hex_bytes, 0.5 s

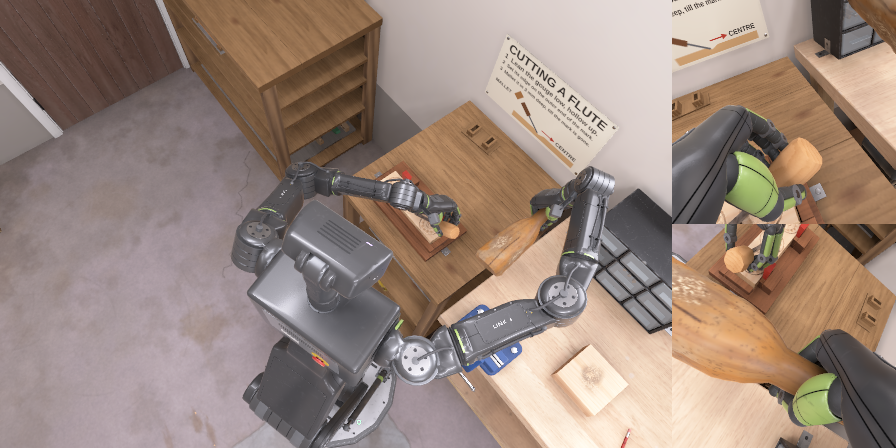R 523 1189 533, 18 91 -36, -57 40 71, 0, tips 13 49 120, 21 47 124, 3 46 122, -13 47 122, -27 48 108. L 293 1297 580, 25 91 -32, -83 4 -55, 32, tips 17 -22 124, 20 -70 125, 4 -67 125, -13 -63 121, -27 -65 109. Base. Camera 2278, -2 91 42, 100 2 0

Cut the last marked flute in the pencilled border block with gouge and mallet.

8087F980A800800800FF48008008008008008008008008008008008008008008008147D07DB800800800D2C7EE7FE80B800800800800800800800800800800800800800800800
